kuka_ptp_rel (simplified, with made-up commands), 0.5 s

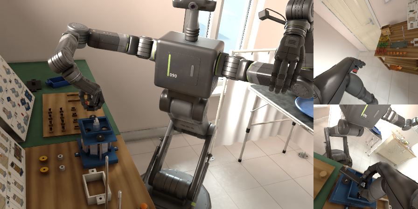R joints 111 51 -108 83 138 -89 -94, 443 -252 207, 0 0 -100, -54 84 0, 26, tips 15 25 124, 24 66 125, 6 66 125, -10 42 56, -22 41 51. L joints 111 61 -47 91 80 -115 24, 421 396 477, 0 0 -100, -100 0 0, 96, tips 15 12 123, 21 -106 124, 4 -106 125, -13 -107 122, -28 -104 102. Torso joints 274. Base. Camera 1345 381 816, -82 -32 -47, -40 91 8

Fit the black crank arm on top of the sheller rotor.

R: PTP_REL {A1 -3.45, A2 -6.57, A3 1.50, A4 -5.09, A5 -1.13, A6 -3.32, A7 -7.36}
R: GRIP(10.9)
L: PTP_REL {A1 0.02, A2 0.05, A3 0.03, A4 0.05, A5 0.04, A6 -0.02, A7 0.01}
